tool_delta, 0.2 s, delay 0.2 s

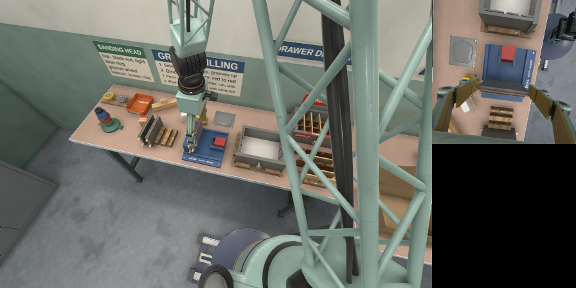R -79 641 477, 0 100 -1, -23 -1 -97, 139. Camera 760, 0 85 53, 100 0 0

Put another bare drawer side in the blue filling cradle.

R497499523501499500488
